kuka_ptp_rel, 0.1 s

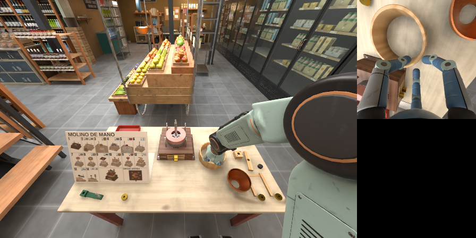R joints -6 14 126 -23 19 -133, 411 20 109, 23 -9 -97, -91 33 -24, 28, tips 0 -22 147, 19 11 146, -19 10 146. Torso joints 222. Base. Head 0 41. Camera 59 210 717, 75 0 -66, 0 -100 0

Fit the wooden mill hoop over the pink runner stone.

PTP_REL {A1 0.02, A2 1.05, A3 0.20, A4 -1.72, A5 -1.15, A6 1.79}
GRIP(27.9)
